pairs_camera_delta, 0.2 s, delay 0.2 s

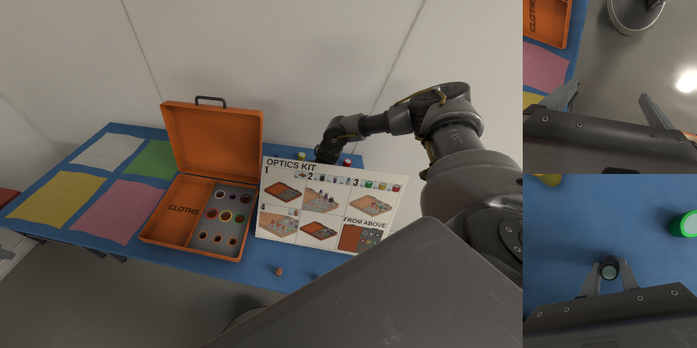R 237 28 845, 2 52 85, 99 9 -7, 32. L -441 181 289, 0 66 75, -7 75 -65, 110. Base. Head -26 49. Camera 682, 0 -66 -75

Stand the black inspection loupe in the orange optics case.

R: position x=+0 y=-30 z=-31 grip=-5 | L: position x=+0 y=+0 z=+0 | base forward=+0 left=+0 turn_left=+0.0
